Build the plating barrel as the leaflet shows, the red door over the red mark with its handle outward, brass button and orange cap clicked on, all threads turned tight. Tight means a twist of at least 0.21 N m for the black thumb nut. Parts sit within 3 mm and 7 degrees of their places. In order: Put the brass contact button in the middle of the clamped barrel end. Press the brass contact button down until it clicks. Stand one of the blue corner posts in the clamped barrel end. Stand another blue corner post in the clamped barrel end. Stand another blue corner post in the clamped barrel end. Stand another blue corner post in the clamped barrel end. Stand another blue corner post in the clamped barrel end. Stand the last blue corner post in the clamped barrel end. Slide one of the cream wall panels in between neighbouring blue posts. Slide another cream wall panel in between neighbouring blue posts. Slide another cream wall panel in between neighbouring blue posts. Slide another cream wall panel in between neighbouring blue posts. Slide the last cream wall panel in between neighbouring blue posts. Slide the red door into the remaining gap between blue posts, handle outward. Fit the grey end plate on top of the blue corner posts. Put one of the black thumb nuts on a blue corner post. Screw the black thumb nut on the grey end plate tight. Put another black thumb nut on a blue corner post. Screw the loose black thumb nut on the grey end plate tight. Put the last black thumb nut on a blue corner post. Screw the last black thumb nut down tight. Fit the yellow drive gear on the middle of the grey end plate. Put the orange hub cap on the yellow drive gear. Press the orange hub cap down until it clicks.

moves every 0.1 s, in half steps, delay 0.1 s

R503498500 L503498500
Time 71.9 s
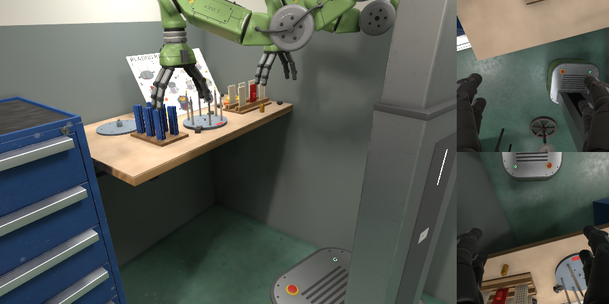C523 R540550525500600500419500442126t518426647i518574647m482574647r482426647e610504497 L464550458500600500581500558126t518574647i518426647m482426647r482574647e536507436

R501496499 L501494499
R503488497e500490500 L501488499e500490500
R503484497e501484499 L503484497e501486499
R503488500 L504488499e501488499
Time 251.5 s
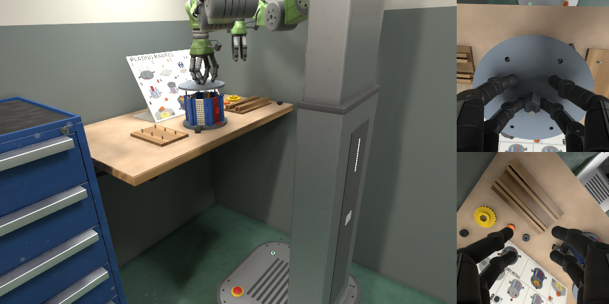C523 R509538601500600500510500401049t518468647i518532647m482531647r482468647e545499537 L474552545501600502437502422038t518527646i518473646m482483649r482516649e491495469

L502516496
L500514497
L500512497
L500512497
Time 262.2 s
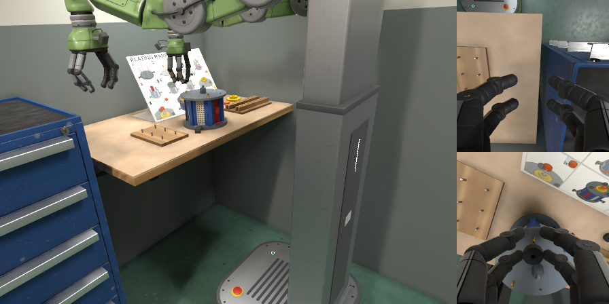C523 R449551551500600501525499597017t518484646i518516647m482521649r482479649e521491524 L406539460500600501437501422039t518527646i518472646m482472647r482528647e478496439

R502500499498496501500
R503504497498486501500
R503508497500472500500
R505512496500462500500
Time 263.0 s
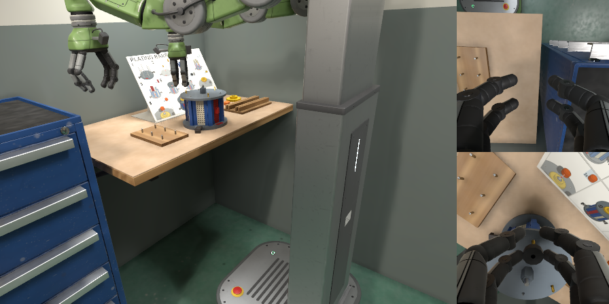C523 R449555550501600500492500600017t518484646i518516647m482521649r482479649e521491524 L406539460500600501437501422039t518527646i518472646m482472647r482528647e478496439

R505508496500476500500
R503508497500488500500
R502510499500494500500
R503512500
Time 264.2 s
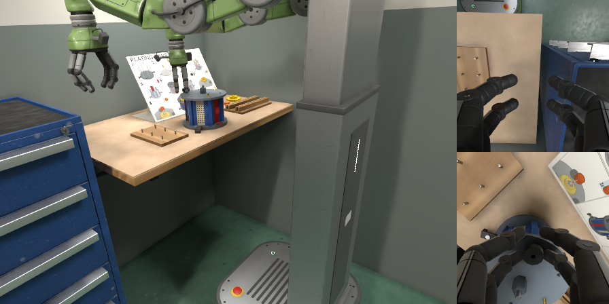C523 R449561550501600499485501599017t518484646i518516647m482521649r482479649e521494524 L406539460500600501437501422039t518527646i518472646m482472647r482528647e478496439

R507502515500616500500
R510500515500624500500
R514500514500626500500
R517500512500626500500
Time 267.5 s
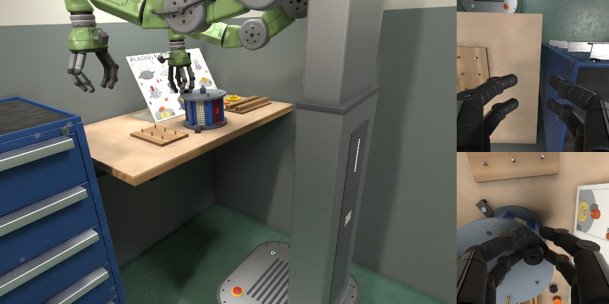C523 R450561547501600500428501569017t518484646i518516647m482525648r482475649e522512523 L406539460500600501437501422039t518527646i518472646m482472647r482528647e478495439

Rm500503499r500498498
hold
hold
hold
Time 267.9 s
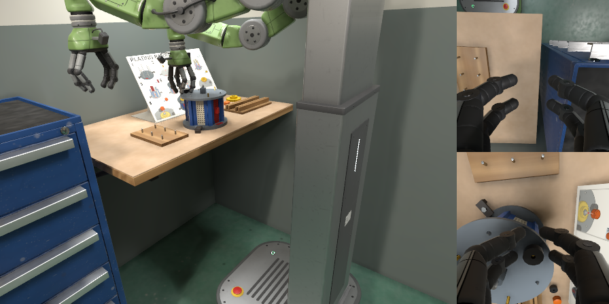C523 R450561547501600500428501569017t518483646i518516647m482529647r482470647e522512523 L406539460500600501437501422039t518527646i518472646m482472647r482528647e478495439

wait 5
R506492498500476503500
R509486495498448504500
R515488493500418503500
R518494493500396500500
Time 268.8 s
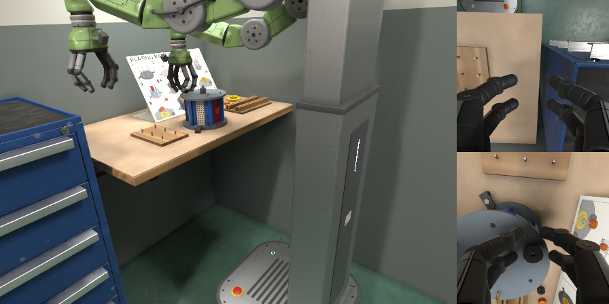C523 R451559547500600500413500550017t518483646i518516647m482529647r482470647e523512523 L406539460500600501437501422039t518527646i518472646m482472647r482528647e478495439

R520498497500382500500
R518498501500378500500
R519500505500380500500
R519500508500380500500
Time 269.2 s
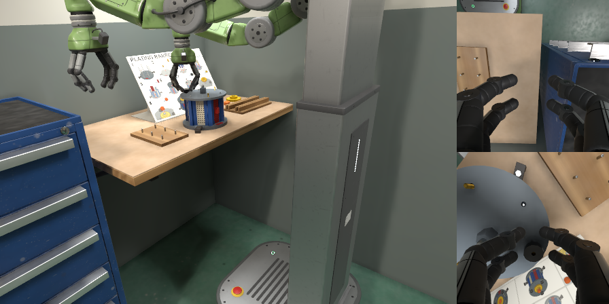C523 R455559546500600500405500469017t518483646i518516647m482530647r482470647e526511522 L406539460500600501437501422039t518527646i518472646m482472647r482528647e478495439

R517500512500380500500
R513498513500380500500
R510500515500378500500
R507500518501378502500
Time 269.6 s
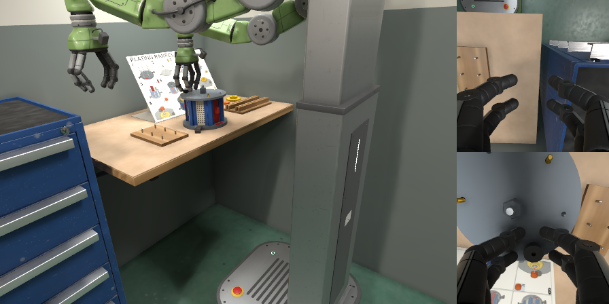C523 R457559549500600499461499408017t518483646i518516647m482530647r482470647e529508522 L406539460500600501437501422039t518527646i518472646m482472647r482528647e478495439

R502500519501378502500
R498498517501380502500
R495496517500380500500
R491498515501380502500
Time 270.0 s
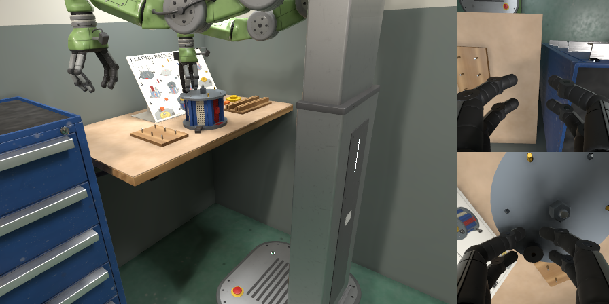C523 R457559552500600499545500411017t518483646i518516647m482530647r482470647e529505523 L406539460500600501437501422039t518527646i518472646m482472647r482528647e478495439

R489498512501380502500
R488500507501380502500
R485498504501380502500
R484498500501380502500
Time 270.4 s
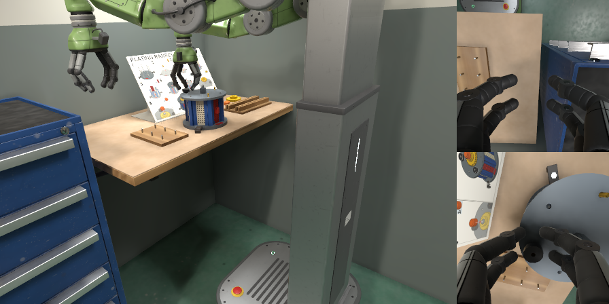C523 R454559555500600499597500476017t518483646i518516647m482530647r482470647e526501525 L406539460500600501437501422039t518527646i518472646m482472647r482528647e478495439

R485498497501378502500e484474503
R485498494501378502500
R487498490501380502500
R490502488500380500500
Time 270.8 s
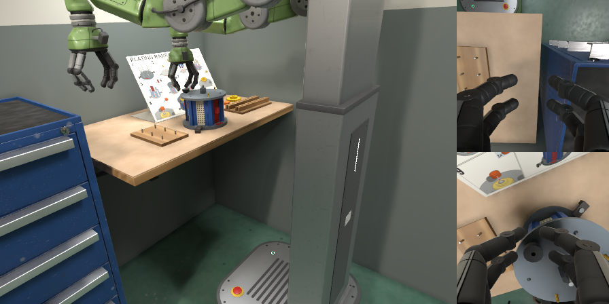C523 R451559554500600500581500558017t518483646i518516647m482530647r482470647e523496525 L406539460500600501437500422039t518527646i518472646m482472647r482528647e478495439

R493500485500380500500
R496502483501384502500
R500504484501404502500
R502504490500428500500
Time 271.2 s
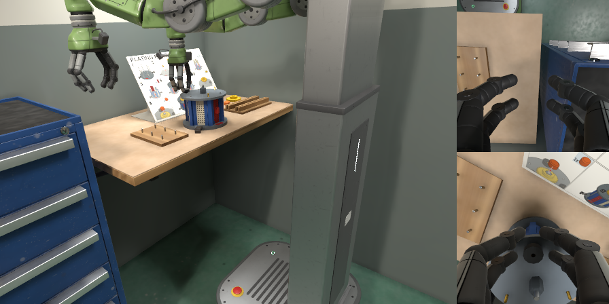C523 R449560551500600500511500599017t518483646i518516647m482530647r482470647e522493524 L406539460500600501437501422039t518527646i518472646m482472647r482528647e478495439

R503502495498460501500
R502498499498486501500
R503498500
hold
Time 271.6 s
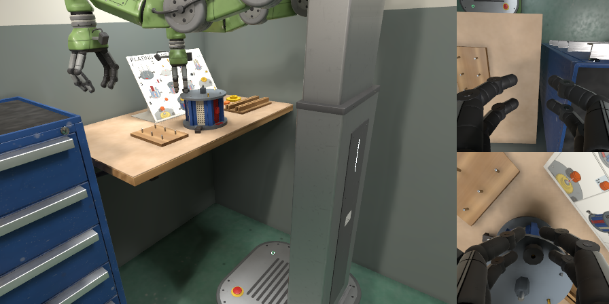C523 R449560550500600499486500599017t518483646i518516647m482530647r482470647e522493524 L406539460500600501437501422039t518527646i518472646m482472647r482528647e478495439

Rm500492500r500509500
Rm500493501r500507501
Rm500493501r500507501
Rm500492500r500508500
Rm500491499r500509499
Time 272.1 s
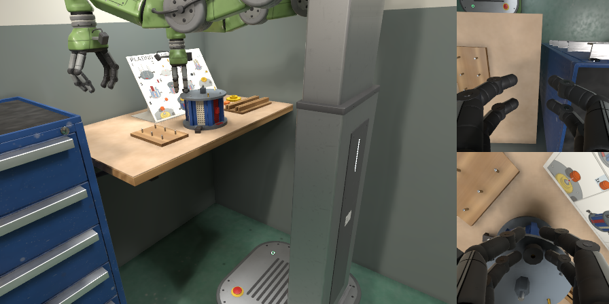C523 R449560550500600499487500599017t518483646i518516647m482523648r482477648e522493524 L406539460500600501437501422039t518527646i518472646m482472647r482528647e478495439

Rm500491499r500509499
Rm500490499r500509499
Rm500490498r500510498
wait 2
R503500503500524500500
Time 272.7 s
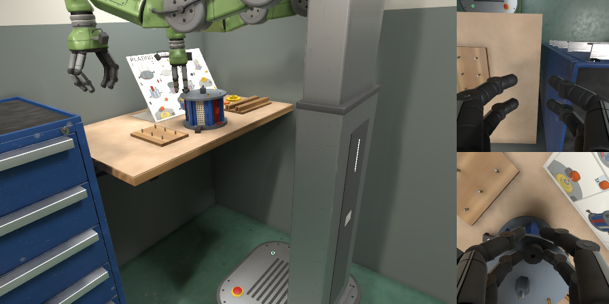C523 R449560550500600500487500599017t518484646i518516647m482520649r482480649e522493524 L406539460500600501437501422039t518527646i518472646m482472647r482528647e478495439

R502500509500554500500
R504500512500586500500
R507500515500608500500
R511500517500620500500
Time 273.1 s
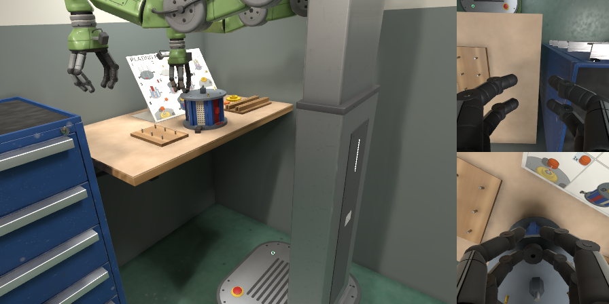C523 R449560552500600500531500595017t518484646i518516647m482520649r482480649e522494524 L406539460500600501437501422039t518527646i518472646m482472647r482528647e478495439

R514500514500624500500e505514503
R517500512500624500500e510514502
R519500508500624500500e511514501
R521500504500624500500
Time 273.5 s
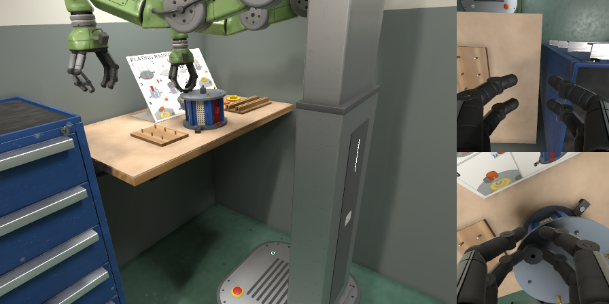C523 R452560554500600499593501536017t518484646i518516647m482520649r482480649e523497525 L406539460500600501437501422039t518527646i518472646m482472647r482528647e478495439

R521500501500624500500
R520500497499624498500
R519500492499624498500
R517500489500624500500
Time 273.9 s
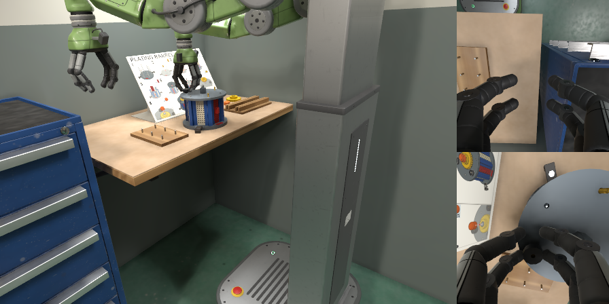C523 R456560554500600499587500451017t518484646i518516647m482520649r482480649e527501524 L406539460500600501437501422039t518527646i518472646m482472647r482528647e478495439

R514502486500624500500
R510500484499624498500
R506500482499624498500
R502500480499624498500
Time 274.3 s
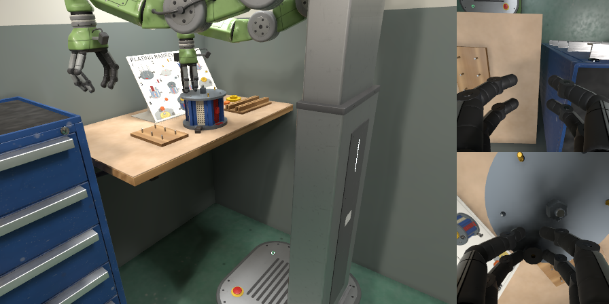C523 R458560551499600500517500401017t518484646i518516647m482520649r482480649e529506523 L406539460500600501437501422039t518527646i518472646m482472647r482528647e478495439

R498500481499624498500
R495502484499624498500
R492500486500624500500
R488500489500624500500e489506499
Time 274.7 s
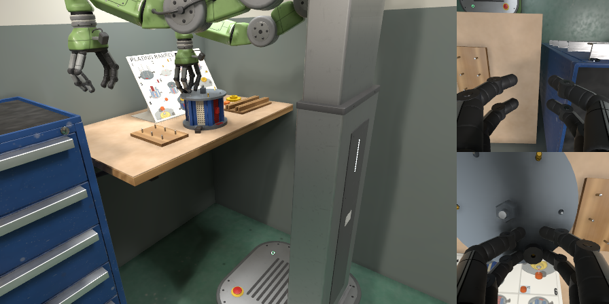C523 R457560547500600500434500425017t518484646i518516647m482520649r482480649e529510522 L406539460500600501437500422039t518527646i518472646m482472647r482528647e478495439

R485500491500624500500
R485500494498624501500
R484500500498624501500
R485500504498624501500
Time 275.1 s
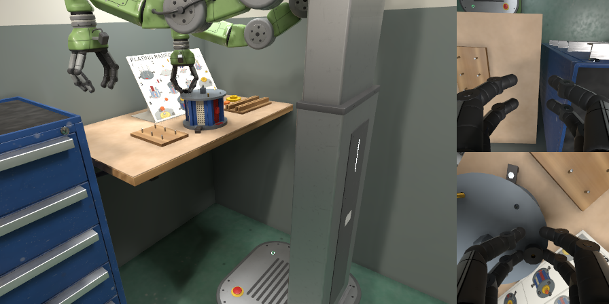C523 R453560546500600500400500503017t518484646i518516647m482520649r482480649e526512522 L406539460500600501437500422039t518527646i518472646m482472647r482528647e478495439

R485500507500620500500
R491500508500600500500
R493500508498572501500
R498500504498540501500
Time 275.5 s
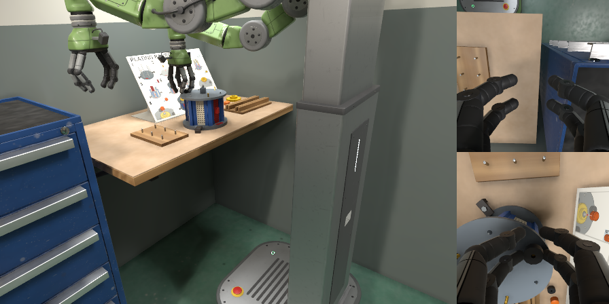C523 R450560547500600500431500572017t518484646i518516647m482520649r482480649e522513523 L406539460500600501437501422039t518527646i518472646m482472647r482528647e478495439

R501500502
hold
hold
Rm500509500r500491500
Rm500508500r500492500
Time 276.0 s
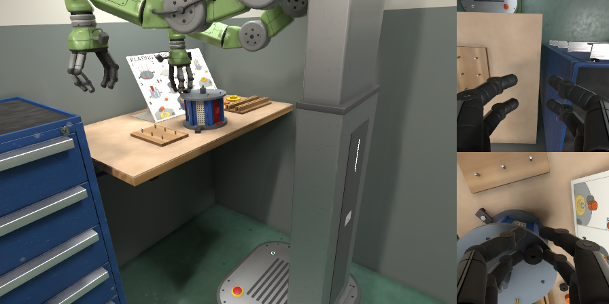C523 R450560548500600500439500579017t518484646i518516647m482520649r482480649e522513523 L406539460500600501437501422039t518527646i518472646m482472647r482528647e478495439

Rm500508499r500492499
Rm500508499r500493499
Rm500504499r500497499
Rm500502499
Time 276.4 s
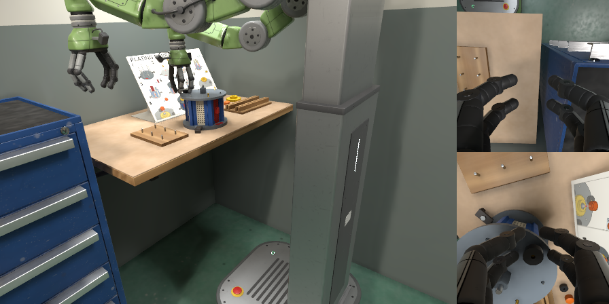C523 R450561548500600499439500579017t518484646i518516647m482529648r482471648e522513523 L406539460500600501437501422039t518527646i518472646m482472647r482528647e478495439

Rr500500499
Rm500499499
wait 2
R505492496500476500500
R508488494500446500500
R514490492500414500500
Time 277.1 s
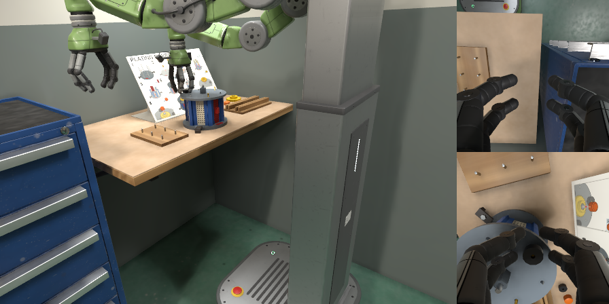C523 R450560547500600499435500576017t518483646i518516647m482529647r482470647e522513523 L406539460500600501437501422039t518527646i518472646m482472647r482528647e478495439

R519498492500392500500
R521498494501380502500
R522498498501376502500
R521500504500376500500
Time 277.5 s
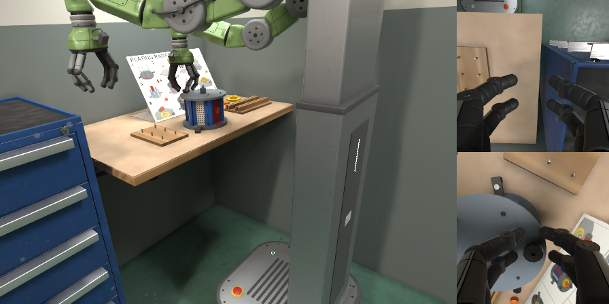C523 R453559546499600500401500514017t518483646i518516647m482529647r482470647e525512522 L406539460500600501437501422039t518527646i518472646m482472647r482528647e478495439

R519500508500376500500
R518498509500376500500
R516498513500378500500
R513500516502378499500
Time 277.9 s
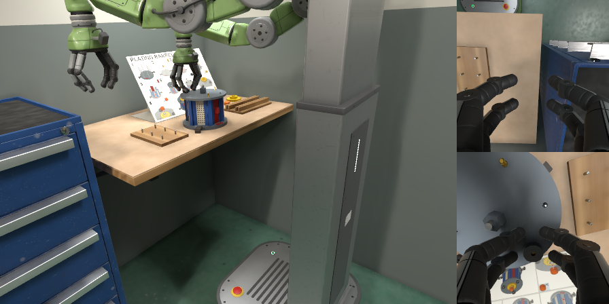C523 R456559547499600499426499432017t518483646i518516647m482529647r482470647e528511522 L406539460500600501437501422039t518527646i518472646m482472647r482528647e478495439

R508500517501376502500
R504500517501376502500
R499498518501376502500
R497498518500376500500
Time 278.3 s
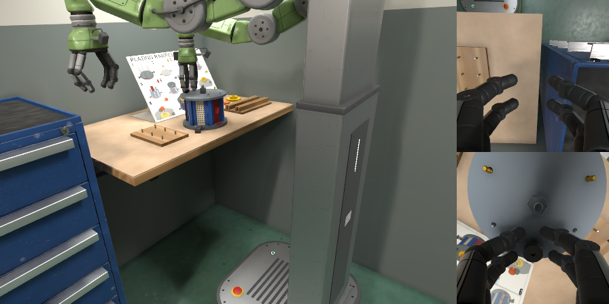C523 R458559551499600500506500400017t518483646i518516647m482529647r482470647e529508523 L406539460500600501437501422039t518527646i518472646m482472647r482528647e478495439

R493498516500378500500
R489498512501378502500
R486498508501376502500
R487498506501376502500
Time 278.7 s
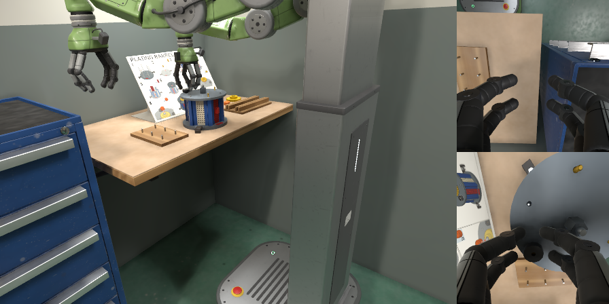C523 R456559554500600499581500441017t518483646i518516647m482529647r482470647e527504524 L406539460500600501437501422039t518527646i518472646m482472647r482528647e478495439

R484498503501376502500
R485498497501376502500
R485498494501376502500
R487498490501376502500
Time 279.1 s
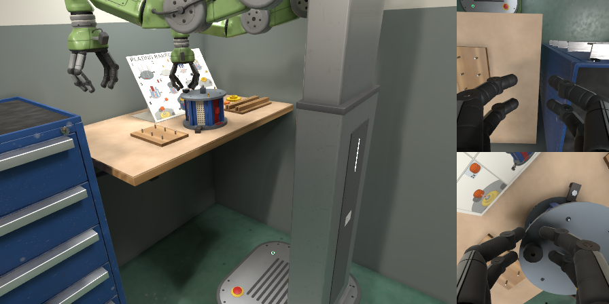C523 R452559555500600500597500525017t518483646i518516647m482529647r482470647e524500525 L406539460500600501437500422039t518527646i518472646m482472647r482528647e478495439

R488500489500378500500
R493502485500376500500
R496502483498380501500
R499504486500402503500
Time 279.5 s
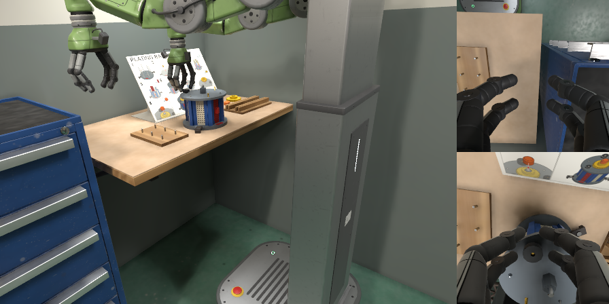C523 R449560552500600500542500591017t518483646i518516647m482529647r482470647e522496525 L406539460500600501437501422039t518527646i518472646m482472647r482528647e478495439

R501504489501428502500
R503502495500460500500
hold
hold
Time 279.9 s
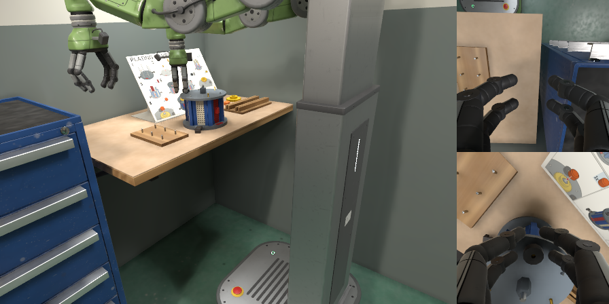C523 R449560550500600500488500599017t518483646i518516647m482529647r482470647e522495524 L406539460500600501437501422039t518527646i518472646m482472647r482528647e478495439

R503500500
Rm500491500r500508500
Rm500494501r500507501
Rm500494501r500507501
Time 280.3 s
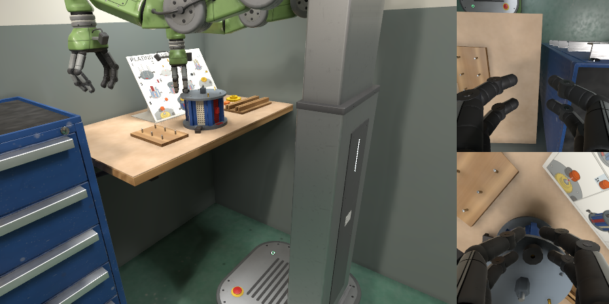C523 R449561550500600499488501599017t518483646i518516647m482526647r482473647e522495524 L406539460500600501437501422039t518527646i518472646m482472647r482528647e478495439

Rm500493501r500507501
Rm500492500r500509500
Rm500491499r500509499
Rm500490498r500511498
Rm500489498
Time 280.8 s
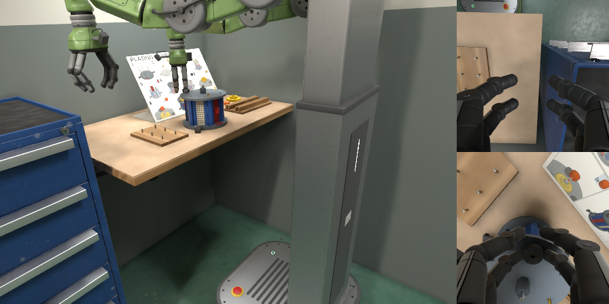C523 R449560550500600500488500599017t518484646i518516647m482520649r482479649e522495524 L406539460500600501437501422039t518527646i518472646m482472647r482528647e478495439

hold
Rm500490498
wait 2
R503500503500524500500
R503500507500552500500
R504500512500586500500
R507500515500610500500
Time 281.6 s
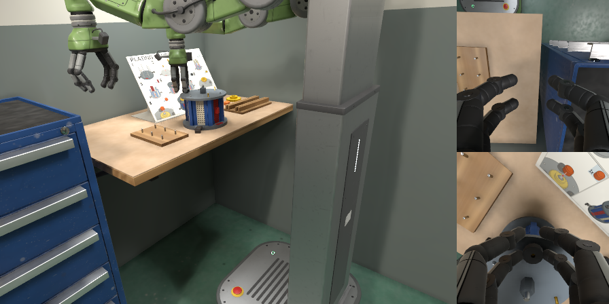C523 R449560551500600500505500600017t518484646i518516647m482520649r482479649e522495524 L406539460500600501437501422039t518527646i518472646m482472647r482528647e478495439

R511500517500620500500
R514500514500624500500
R517500512500624500500
R519500508500624500500
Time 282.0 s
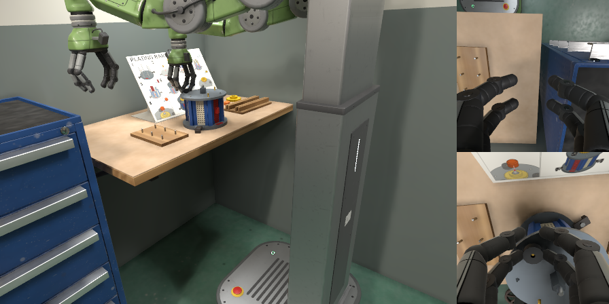C523 R451560554500600499577500564017t518484646i518516647m482520649r482479649e522499525 L406539460500600501437501422039t518527646i518472646m482472647r482528647e478495439

R521500504500624500500
R520500499500624500500
R520500497500624500500
R519500492499624498500
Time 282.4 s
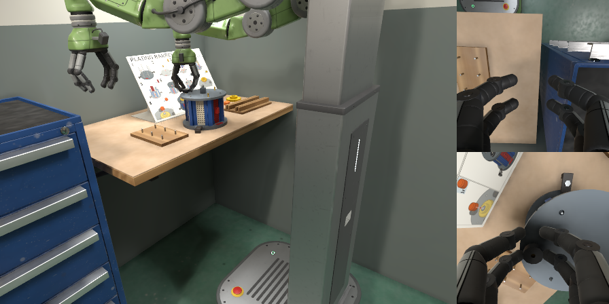C523 R454560555499600499598501481017t518484646i518516647m482521649r482479649e526504525 L406539460500600501437501422039t518527646i518472646m482472647r482528647e478495439

R517502489499624498500
R514502486500624497500
R509500482502624499500
R506500482500624500500
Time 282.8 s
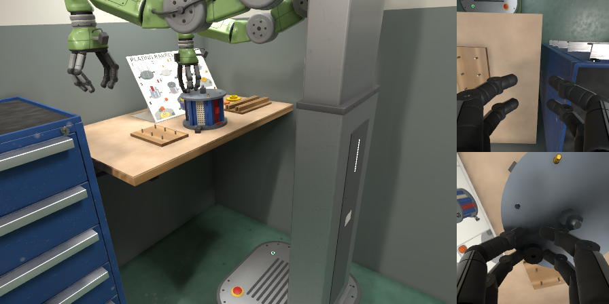C523 R457560552500600500547500412017t518484646i518516647m482521649r482479649e528508523 L406539460500600501437501422039t518527646i518472646m482472647r482528647e478495439

R503502482497624500500
R499500483499624498500
R495500484499624498500
R490500485500624500500
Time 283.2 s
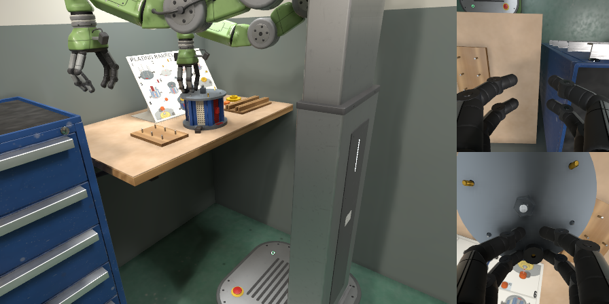C523 R457560549500600500462500408017t518484646i518516647m482521649r482480649e529512522 L406539460500600501437501422039t518527646i518472646m482472647r482528647e478495439

R487500487500624500500
R485500491500624500500
R483500495498624501500
R484500500498624501500
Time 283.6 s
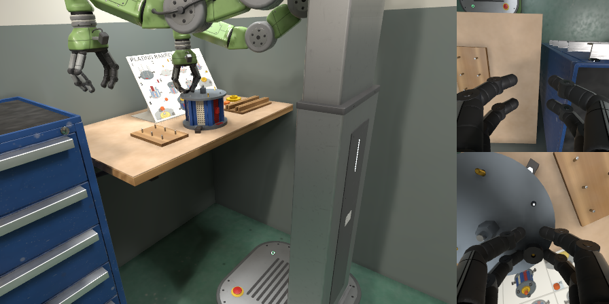C523 R455560546500600500404500471017t518484646i518516647m482521649r482480649e526514522 L406539460500600501437500422039t518527646i518472646m482472647r482528647e478495439

R485500504498624501500
R485500507500620500500
R489500509499598498500
R493500508498572501500
